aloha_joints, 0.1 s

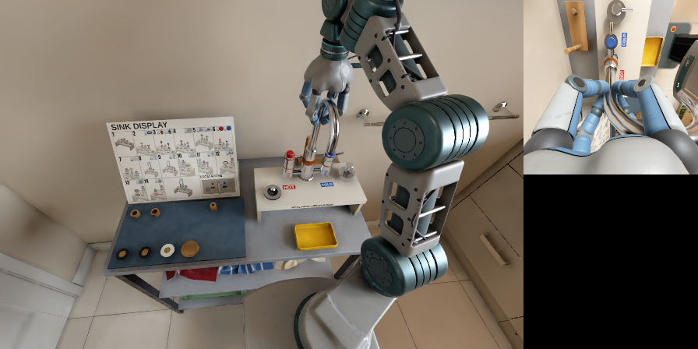R joints 56 -71 15 60 0 105 -120, 511 -43 361, 0 0 -100, -71 71 0, 14, tips 0 -16 157, 16 0 157, 0 17 157, -17 0 157. Torso joints 577. Base. Head -5 50. Camera 17 157 725, 64 -6 -77, -9 -100 0
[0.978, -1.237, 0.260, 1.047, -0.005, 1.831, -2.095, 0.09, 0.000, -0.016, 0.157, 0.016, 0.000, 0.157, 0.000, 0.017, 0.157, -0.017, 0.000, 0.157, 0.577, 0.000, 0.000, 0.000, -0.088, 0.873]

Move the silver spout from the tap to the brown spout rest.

[0.965, -1.223, 0.262, 1.031, -0.007, 1.846, -2.094, 0.00, 0.000, 0.009, 0.141, -0.021, 0.000, 0.129, -0.001, -0.021, 0.129, 0.021, 0.000, 0.129, 0.577, 0.000, 0.000, 0.000, -0.087, 0.873]
